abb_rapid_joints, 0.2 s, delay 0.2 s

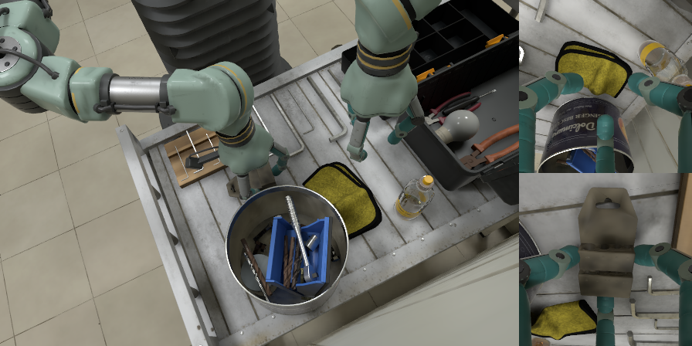R joints 79 23 -90 84 -131 93 73, 568 -85 29, 10 9 -99, -77 64 -2, 50, tips 0 -34 146, 30 18 146, -26 15 145. L joints 87 12 -77 59 -142 114 68, 652 83 154, 14 0 -99, 50 86 7, 48, tips 0 32 147, 27 -16 147, -27 -16 147. Torso joints 208. Base. Camera 858 -147 643, -43 9 -90, 44 89 -12
T_ROB_R: MoveAbsJ [78.7,23.3,-89.5,84.2,-130.5,92.8,73.4], vmax, fine, tool0;
T_ROB_R: g_MoveTo 49.8;
T_ROB_R: Set_thumb [0.0,-33.6,145.9];
T_ROB_R: Set_index [30.1,18.0,146.0];
T_ROB_R: Set_middle [-26.0,15.0,145.4];
T_ROB_L: MoveAbsJ [87.1,11.8,-77.2,59.5,-142.4,114.3,68.1], vmax, fine, tool0;
T_ROB_L: g_MoveTo 47.6;
T_ROB_L: Set_thumb [0.0,32.3,146.8];
T_ROB_L: Set_index [27.2,-15.9,146.6];
T_ROB_L: Set_middle [-27.2,-15.9,146.6];
Set_torso [208.1];
Set_base [0.0,0.0,0.0];

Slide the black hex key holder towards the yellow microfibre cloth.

T_ROB_R: MoveAbsJ [80.0,19.2,-91.5,82.6,-127.5,92.2,61.7], vmax, fine, tool0;
T_ROB_R: g_MoveTo 34.8;
T_ROB_R: Set_thumb [0.0,-22.4,142.4];
T_ROB_R: Set_index [15.8,6.5,141.0];
T_ROB_R: Set_middle [-15.5,9.1,141.6];
T_ROB_L: MoveAbsJ [87.3,8.8,-77.3,54.7,-142.3,113.0,67.1], vmax, fine, tool0;
T_ROB_L: Set_thumb [0.0,32.2,146.9];
T_ROB_L: Set_index [27.5,-16.4,146.7];
T_ROB_L: Set_middle [-27.5,-16.4,146.7];
Set_base [0.1,0.1,0.0];
